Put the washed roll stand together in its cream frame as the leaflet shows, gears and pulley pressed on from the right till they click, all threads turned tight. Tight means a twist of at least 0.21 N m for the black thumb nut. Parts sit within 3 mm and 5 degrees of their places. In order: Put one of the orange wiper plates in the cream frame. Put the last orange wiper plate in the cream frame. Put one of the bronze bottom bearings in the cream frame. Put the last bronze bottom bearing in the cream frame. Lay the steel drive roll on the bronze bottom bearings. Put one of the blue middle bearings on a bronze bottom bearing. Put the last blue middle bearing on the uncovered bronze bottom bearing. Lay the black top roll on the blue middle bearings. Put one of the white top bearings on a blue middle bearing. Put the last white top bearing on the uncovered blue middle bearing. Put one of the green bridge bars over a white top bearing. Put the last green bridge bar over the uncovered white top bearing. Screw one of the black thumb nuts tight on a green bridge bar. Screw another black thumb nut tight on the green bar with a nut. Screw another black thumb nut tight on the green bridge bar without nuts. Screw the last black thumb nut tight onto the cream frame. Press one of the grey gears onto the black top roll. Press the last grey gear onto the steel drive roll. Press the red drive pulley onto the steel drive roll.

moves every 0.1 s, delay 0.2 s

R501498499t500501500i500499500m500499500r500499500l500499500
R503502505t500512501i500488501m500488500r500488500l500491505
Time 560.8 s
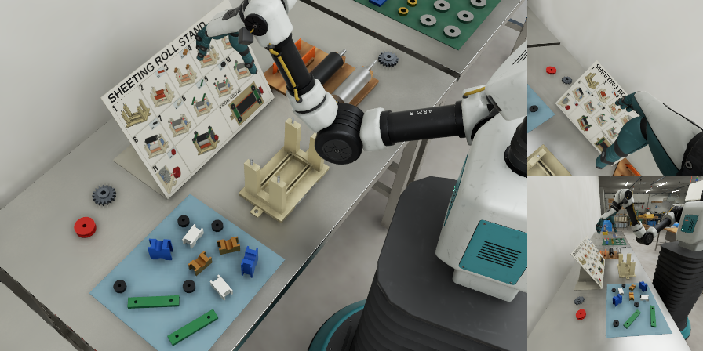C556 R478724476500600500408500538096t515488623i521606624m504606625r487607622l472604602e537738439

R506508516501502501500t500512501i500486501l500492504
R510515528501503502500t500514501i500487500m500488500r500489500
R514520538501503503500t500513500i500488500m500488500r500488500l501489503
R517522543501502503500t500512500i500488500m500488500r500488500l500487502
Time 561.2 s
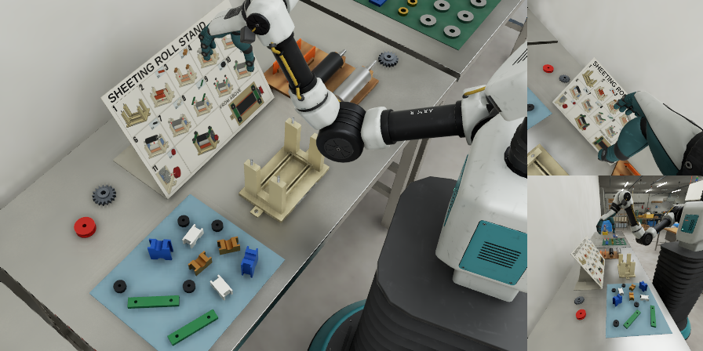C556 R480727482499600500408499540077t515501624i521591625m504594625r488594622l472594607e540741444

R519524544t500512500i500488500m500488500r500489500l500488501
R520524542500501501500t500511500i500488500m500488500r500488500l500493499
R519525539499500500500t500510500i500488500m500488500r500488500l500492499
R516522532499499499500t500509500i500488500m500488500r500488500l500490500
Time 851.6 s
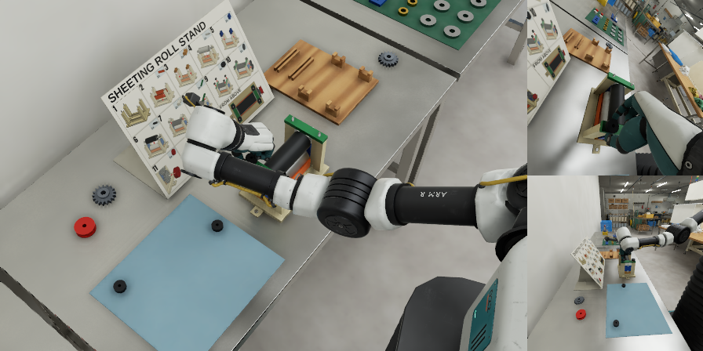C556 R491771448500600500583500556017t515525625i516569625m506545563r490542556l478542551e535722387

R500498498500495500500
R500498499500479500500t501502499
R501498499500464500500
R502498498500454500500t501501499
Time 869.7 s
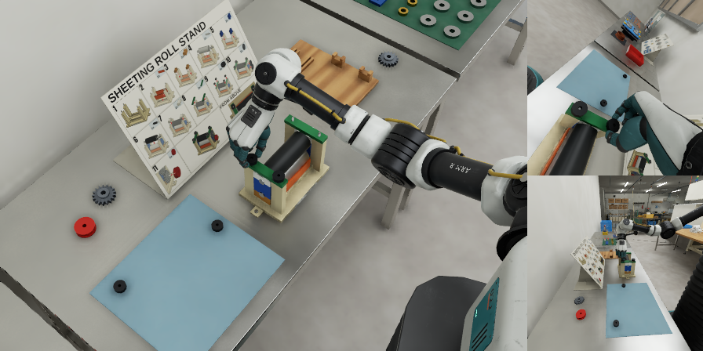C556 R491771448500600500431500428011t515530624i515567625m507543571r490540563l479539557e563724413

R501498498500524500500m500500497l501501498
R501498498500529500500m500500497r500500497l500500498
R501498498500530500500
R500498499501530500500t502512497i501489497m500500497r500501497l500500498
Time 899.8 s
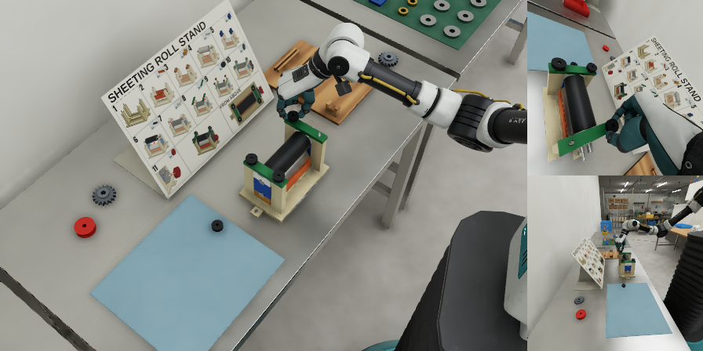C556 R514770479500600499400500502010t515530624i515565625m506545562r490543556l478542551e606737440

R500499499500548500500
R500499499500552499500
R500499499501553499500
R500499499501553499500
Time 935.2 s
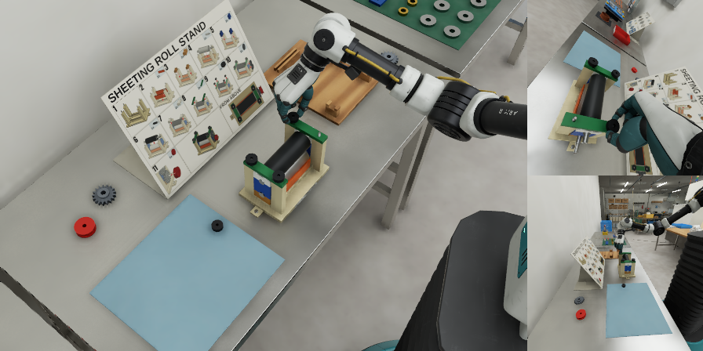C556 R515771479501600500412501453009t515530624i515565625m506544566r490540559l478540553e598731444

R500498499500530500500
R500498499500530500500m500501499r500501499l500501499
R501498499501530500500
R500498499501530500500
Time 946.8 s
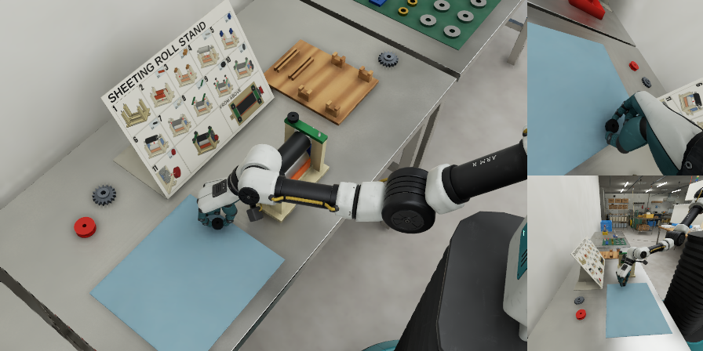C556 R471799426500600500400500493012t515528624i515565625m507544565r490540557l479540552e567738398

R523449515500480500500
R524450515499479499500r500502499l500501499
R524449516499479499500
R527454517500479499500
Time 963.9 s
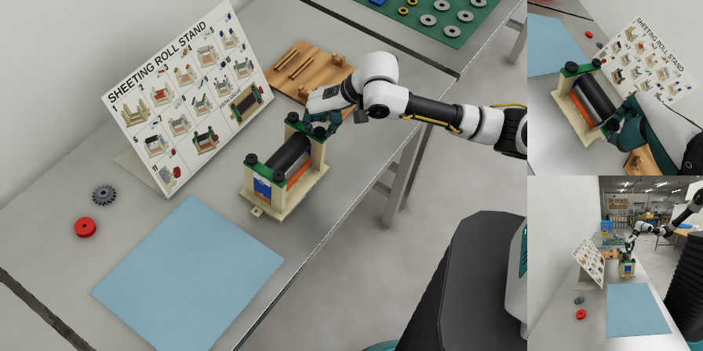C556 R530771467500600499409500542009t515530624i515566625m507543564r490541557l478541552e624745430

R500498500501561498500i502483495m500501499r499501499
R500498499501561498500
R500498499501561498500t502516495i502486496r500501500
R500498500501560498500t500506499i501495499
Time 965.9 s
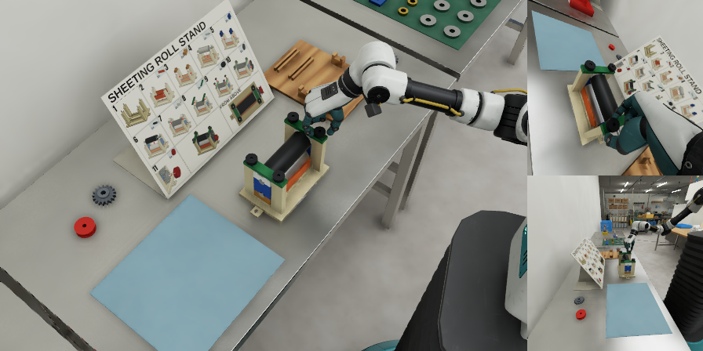C556 R530772468501600501403501477016t515525624i516568625m507544564r490542556l478542551e625732447

R500497499499446500500t502521493i503479493m500500497r500501497l500500497
R500498499499446500500r500500497l501500497
R500497498499478500500t502518495i504479493m500500497r500500497l501500498
R500497498500521500500t501518495m500500497r500500497l501501498
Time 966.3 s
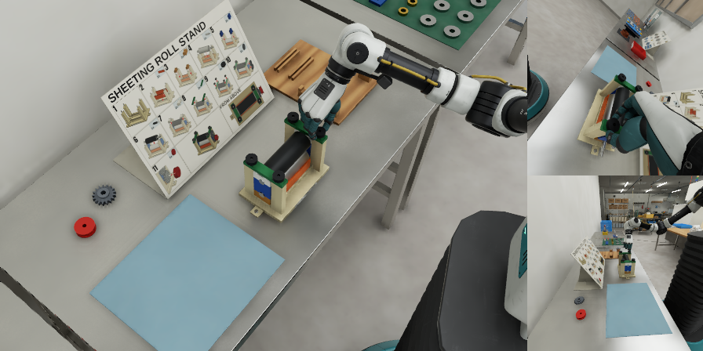C556 R529771468500600500442500418009t515530623i515566625m507543570r490541562l479539556e604730447

R502497499501548500500m500500497l500500498
R502497499500553500500t502520494m500500497r500501497l500500498
R501498499500552500500
R500498499500550500500t505518494m500501498l500501498
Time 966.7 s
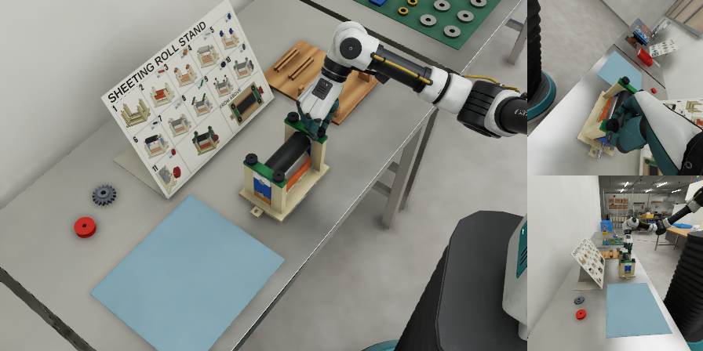C556 R530771468500600500423500437009t513530624i517565625m507543566r490540559l479540554e618730448

R499498499501551501500
R499498499501552501500t505518494m500501498r500501499l500501499
R500498499501554500500
R500498499501557500500
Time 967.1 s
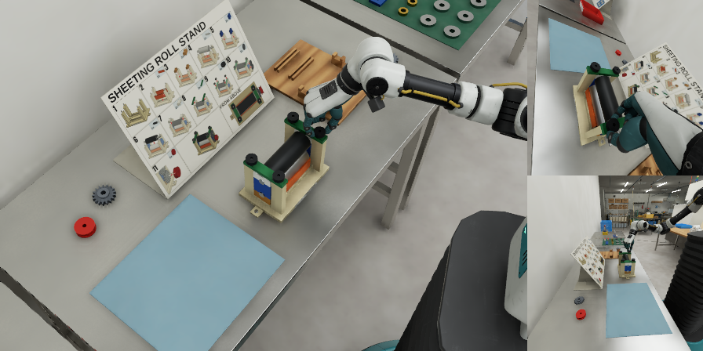C556 R529771468500600499400500501009t514530624i517565625m507544564r490541557l478540552e628736441

R499498499501558500500m500501500r499501499l500501499
R499498499501559500500
R500498499501560499500
R500498499501561499500t505520493
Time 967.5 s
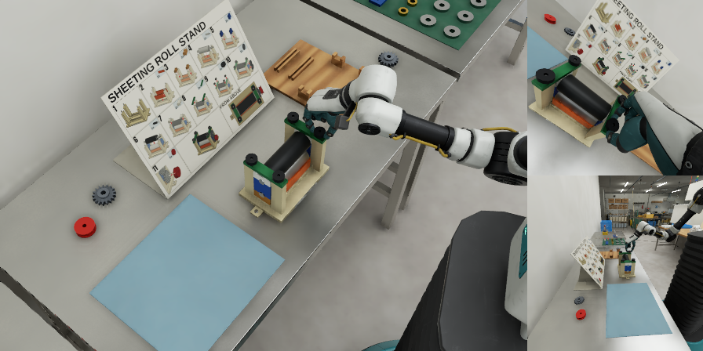C556 R530771467499600499430500571010t514530624i517565625m507545563r490542556l478541551e615750420

R499498499501561498500t504518494i501483494
R499498499501561498500t501508498i500492498
R500497500501560499500t499500500i500501500
R500497499501544499500t500498500i501503500
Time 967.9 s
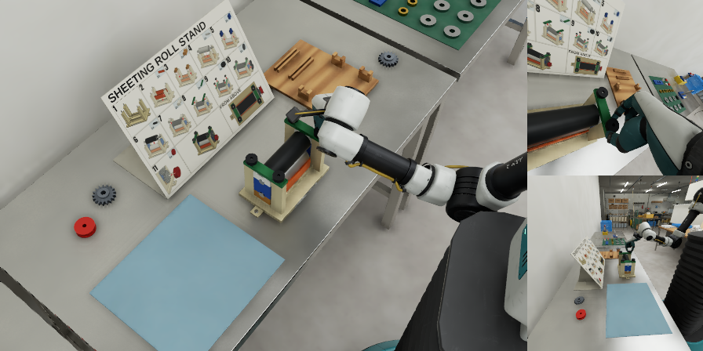C556 R529771467499600499506501600011t515529624i516565625m507545563r490543556l478542551e593750407

R501497499501521499500t501498500
hold
Ri500499500
hold
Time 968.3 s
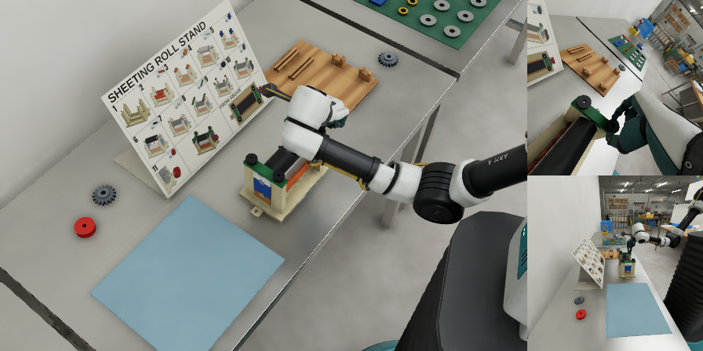C556 R529771468500600500552500585015t514526624i517567625m507545563r490543556l478542551e584746408

R500498499500494500500
R499499499499473500500
R500499499500452500500
R502498499500441500500
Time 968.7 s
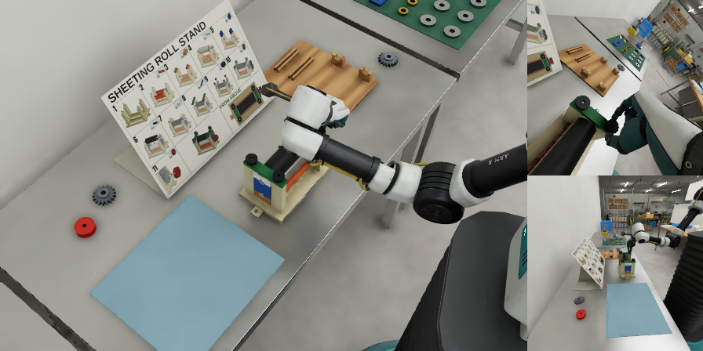C556 R529771468500600500547500588015t515526624i517566625m507545563r489543556l478542551e586747407

R502497499501439501500
R501497499500439501500
R500498499500440501500
R499498498500441501500t500499500i500501500m500499502r500499502l500499501
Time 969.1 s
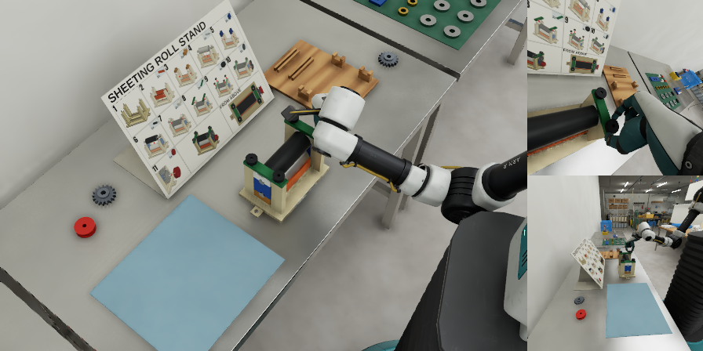C556 R530771468500600500470500595015t515526624i517566625m507545563r489543556l478542551e607752413

R499498498500442501500
R500498498499443501500l500500501
R500498498499445501500m500500502r500500502l501500501
R500498499499447501500t500499500i499500500m500500503l501499502
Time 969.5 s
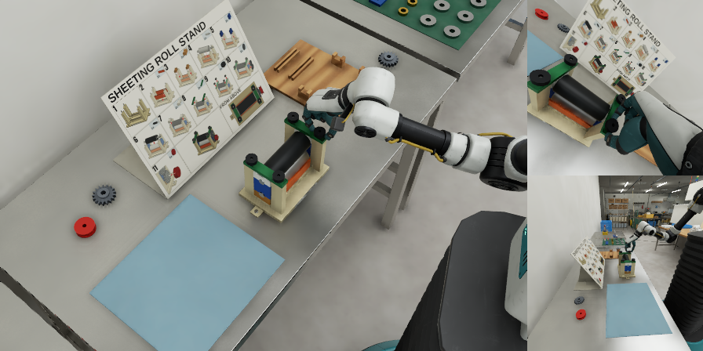C556 R530771468501600501410500543016t515525624i517567625m507544565r490542557l478541551e626742435

R500498499499449501500r500500502
R500498499499449500500t500501500i499501500m499499508r500499507l501498507
R499497499499450500500t501509499i500494499m499499505r500499505l501499505
R499497499499449500500t502517496i502485496m500500501r500500501l500500501
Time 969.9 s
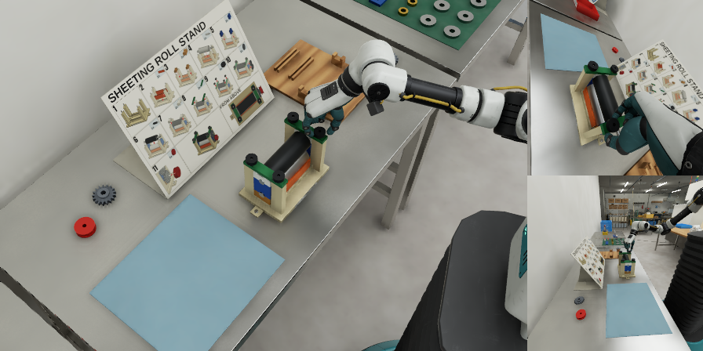C556 R530771468500600501404501472017t515524624i516569625m507544568r490542560l478540554e624731447

R499498499499445500500t502521494i503480494m500500497r500500497l501500497
R500497498499452500500i503480494m500500497l501501497
R500497498499490500500t501518494i502479493m500500497r500500497l501501498
R501498499500531500500t501519494i502481494m500500497l500501498
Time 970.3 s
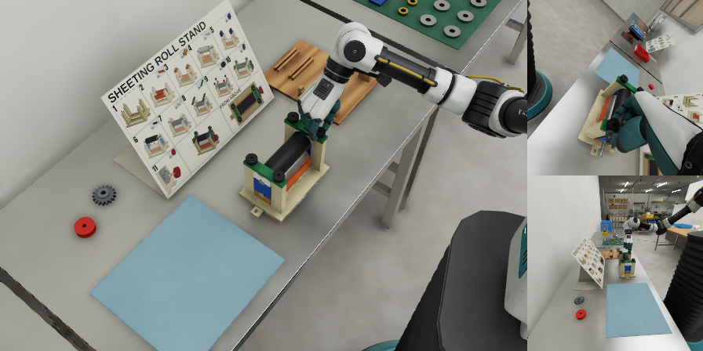C556 R529771468500600500446500416009t516530623i516566625m506543570r490541562l479539556e603730446

R502497499501552500500t501520493m500500497r500501497l500500498
R501497499500553500500m500500497l500500498
R500498499500551501500
R499498499500551501500t505518494m500501498r500501498l500501499
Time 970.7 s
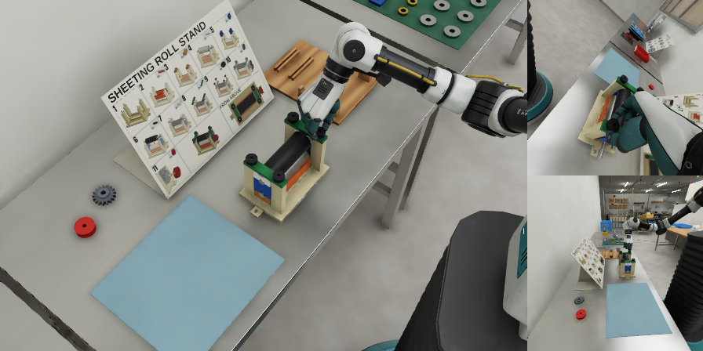C556 R530771467501600500419501441009t513531623i516566625m506543566r490541559l479540553e619731448

R499498499501551500500
R499498499501552500500
R499498499501554500500m500501499r500501499l500501499
R499498499501556500500
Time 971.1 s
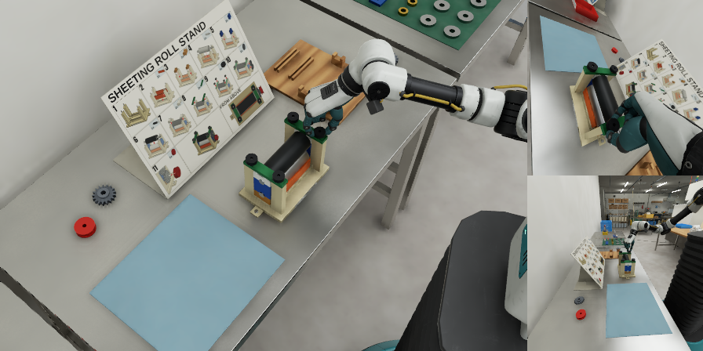C556 R530771467501600499400501507010t515530624i516566625m506544564r490542557l478541552e628738440

R499498500501558500500
R499498500501559499500
R500498500500560499500
R500498499500561499500
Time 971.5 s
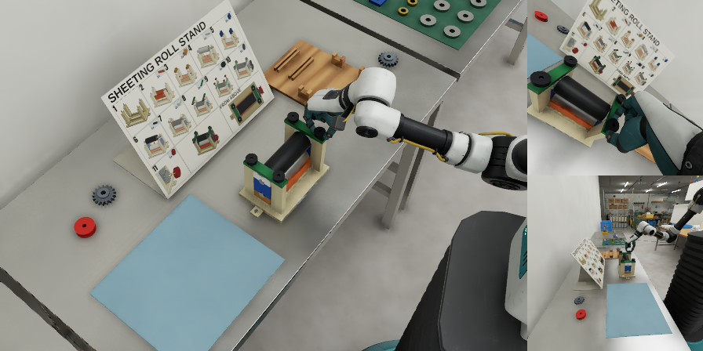C556 R530771467499600499434500575010t516530624i516565625m506545563r490543556l478542551e614751418

R500498499500560498500t501516496i501486496
R500498499500561498500t500505499i500495499
R500498499501553498500t500499500i500501500
R500498499501513499500t501498500i501503500
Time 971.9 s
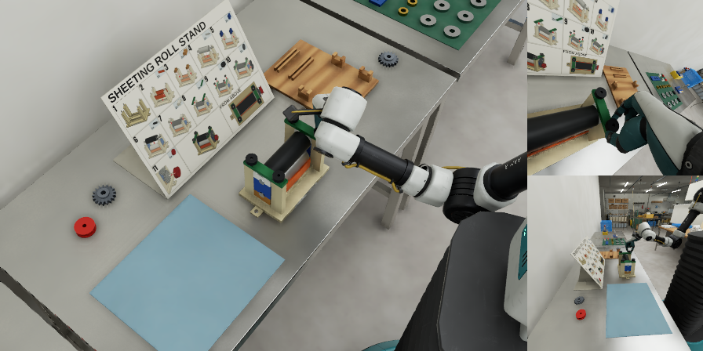C556 R529771467499600499512501599011t515529624i516565625m506545563r490543556l478542551e591749407

R501498499500470500500
R503498499500446500500
R502497499500440500500i500499500
R500498499500439500500t499501499
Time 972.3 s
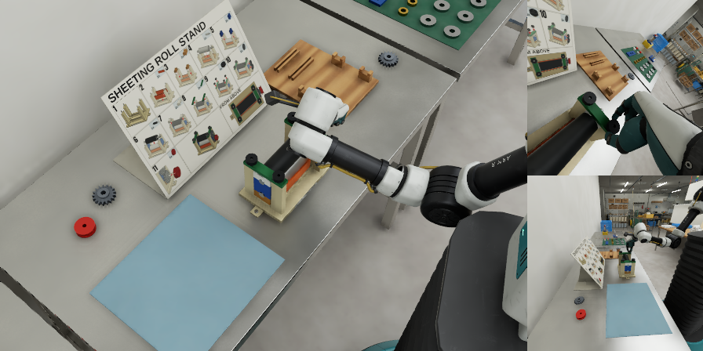C556 R529771468500600499516501599015t516526624i517568625m506545563r490543556l478542551e595750408

R499498498500439501500
R499498498500440501500
R499498498500441501500
R499498497499442501500
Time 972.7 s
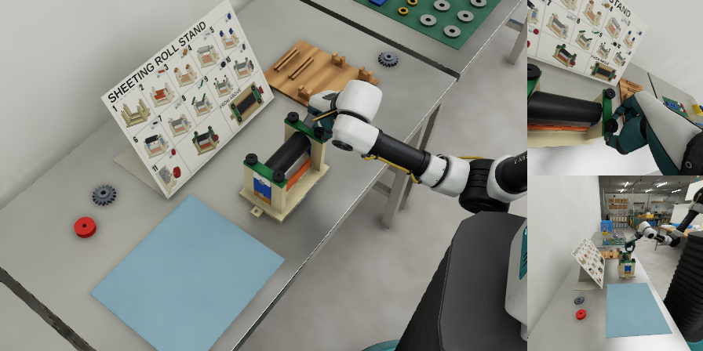C556 R530771468501600500438501578015t516526624i516567625m506545563r490543556l478542551e617749422

R500498497499444501500
R500498498499445501500
R500498498499447501500i500499500
R499497497498448501500t499502501i499501500m500498511r500497510l501497509
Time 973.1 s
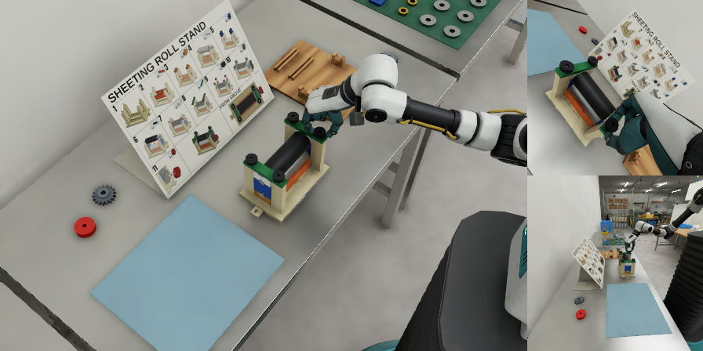C556 R530771468501600501401501512015t516526623i516568625m506545563r490543556l478542551e628735442

R499497498499449501500
R499497498499448501500t499503501
R499497498499445501500t500503499i500494499r500500502l500500501
R499497498499447500500t501510497i502486497m500501498r500501498l500501498
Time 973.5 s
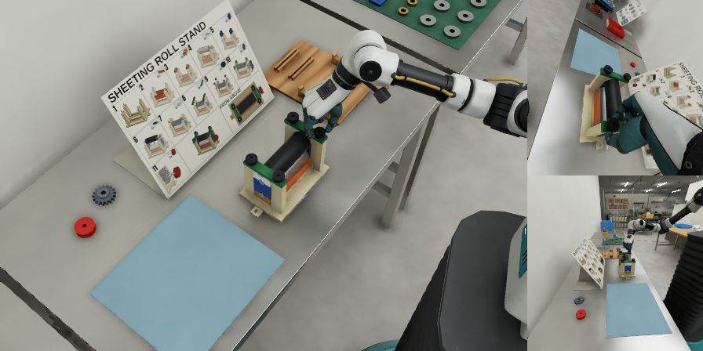C556 R530771468501600501417501444013t515528624i515570625m506543573r490540565l479539559e616731448

R499497498499482500500t502518494i503478494m500500497r500500497l501500497
R500498498499525500500t501519493i503478493m500500497r500500497l501501497
R502497498500549500500t501521493m500500497r500500497
R502497498500553500500m500500497r500500497l500500498
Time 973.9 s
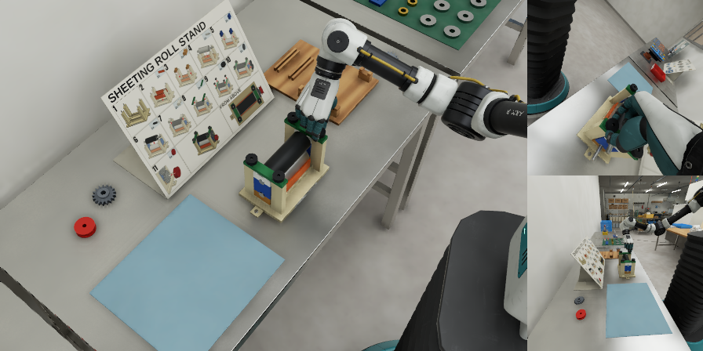C556 R529771468500600500449500414009t516530624i516565625m506543571r490540564l479539557e608730447

R501498499500552500500m500500497r500500497l500500498
R500498499500551501500m500500497r500500497l500500498
R499498498501550501500t502518494m500500497l500501498
R499498498501552501500i503481494m500500497r500501497l500501498
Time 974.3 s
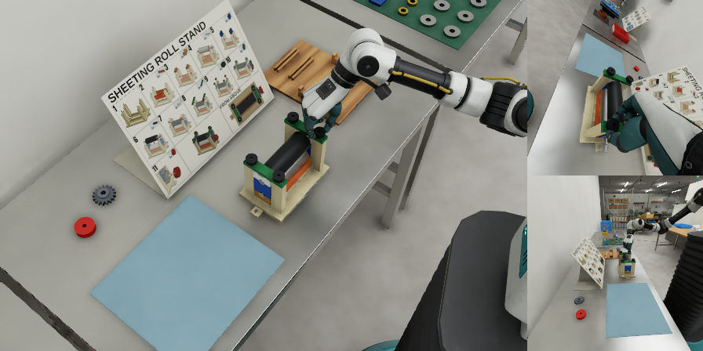C556 R530771468501600500405501469009t515531624i515566625m507543567r490540560l479540554e626732447

R499498499500554500500t502517495i503482495l500501498
R499498499500556500500t502516495i503483495m500501498
R499498499501557500500t501515495i503484495r499501499l500501499
R499498499501559499500t501514496i502486496m500501499
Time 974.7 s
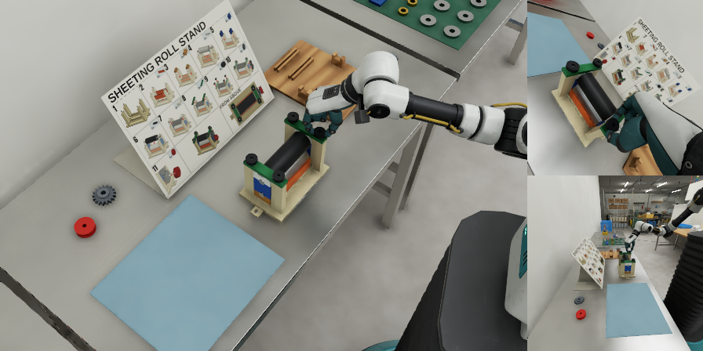C556 R530771468500600499408500540009t515530624i515566625m507543564r490541557l478541552e624744431

R499498499501560499500t501513496r500501499
R499498499501561499500t501515496r500501499
R500498499501560499500t501513496i501489497
R500498499500560499500t501506499i501495499
